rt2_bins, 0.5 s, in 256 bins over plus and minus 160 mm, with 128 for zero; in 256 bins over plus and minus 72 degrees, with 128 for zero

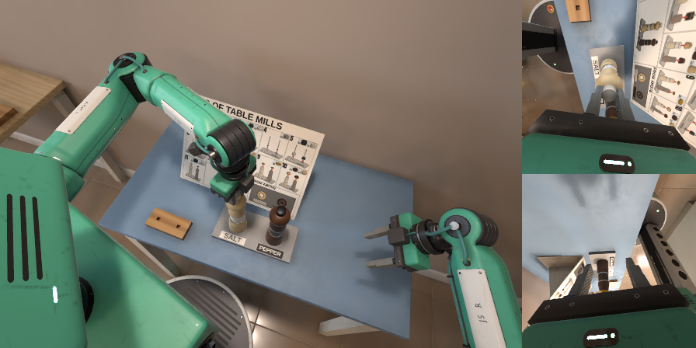R 482 -343 182, -22 45 -86, -90 -44 0, 60. L 397 0 208, 0 0 -100, 100 1 0, 24. Base. Camera 158 -213 806, 46 28 -84, 57 -82 4

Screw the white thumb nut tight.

0 128 128 128 128 128 128 117 129 128 128 127 128 128 165 128 128 128
